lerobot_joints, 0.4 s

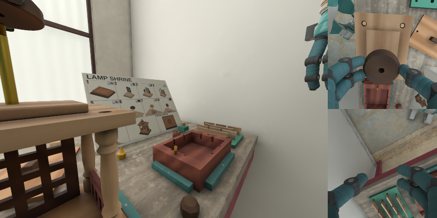R joints 79 105 -39 111 110 -100 -69, 400 -404 221, 0 -1 -100, -22 98 -1, 45, tips 0 -32 145, 12 30 146, -12 30 146. L joints 124 65 -58 125 -56 101 132, 321 111 281, 0 0 -100, 79 62 0, 48, tips 0 33 145, 12 -33 146, -12 -32 146. Torso joints 425. Base. Camera 194 -13 199, 98 -14 -14, -14 -99 0
{"right_j1.pos": 78.5, "right_j2.pos": 104.8, "right_j3.pos": -39.3, "right_j4.pos": 111.3, "right_j5.pos": 109.7, "right_j6.pos": -100.0, "right_j7.pos": -69.4, "right_grip.pos": 35, "right_thumb_x.pos": 0.0, "right_thumb_y.pos": -31.6, "right_thumb_z.pos": 145.3, "right_index_x.pos": 11.5, "right_index_y.pos": 30.1, "right_index_z.pos": 146.4, "right_middle_x.pos": -11.5, "right_middle_y.pos": 30.1, "right_middle_z.pos": 146.4, "left_j1.pos": 124.2, "left_j2.pos": 64.8, "left_j3.pos": -58.3, "left_j4.pos": 124.8, "left_j5.pos": -56.1, "left_j6.pos": 100.7, "left_j7.pos": 132.4, "left_grip.pos": 38, "left_thumb_x.pos": 0.0, "left_thumb_y.pos": 32.8, "left_thumb_z.pos": 145.0, "left_index_x.pos": 11.5, "left_index_y.pos": -33.0, "left_index_z.pos": 146.2, "left_middle_x.pos": -11.5, "left_middle_y.pos": -32.3, "left_middle_z.pos": 146.1, "t1.pos": 425.4, "forward.pos": 0.0, "left.pos": 0.0, "turn_left.pos": 0.0}

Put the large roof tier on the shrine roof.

{"right_j1.pos": 78.5, "right_j2.pos": 104.8, "right_j3.pos": -39.3, "right_j4.pos": 111.3, "right_j5.pos": 109.7, "right_j6.pos": -100.0, "right_j7.pos": -69.3, "right_grip.pos": 36, "right_thumb_x.pos": 0.0, "right_thumb_y.pos": -31.9, "right_thumb_z.pos": 145.4, "right_index_x.pos": 11.5, "right_index_y.pos": 30.4, "right_index_z.pos": 146.4, "right_middle_x.pos": -11.5, "right_middle_y.pos": 30.4, "right_middle_z.pos": 146.4, "left_j1.pos": 123.1, "left_j2.pos": 64.8, "left_j3.pos": -58.7, "left_j4.pos": 125.9, "left_j5.pos": -57.3, "left_j6.pos": 99.8, "left_j7.pos": 132.6, "left_grip.pos": 27, "left_thumb_x.pos": 0.0, "left_thumb_y.pos": 16.7, "left_thumb_z.pos": 140.8, "left_index_x.pos": 11.5, "left_index_y.pos": -19.2, "left_index_z.pos": 143.3, "left_middle_x.pos": -11.5, "left_middle_y.pos": -20.0, "left_middle_z.pos": 143.6, "t1.pos": 425.4, "forward.pos": 0.0, "left.pos": -0.1, "turn_left.pos": 0.0}
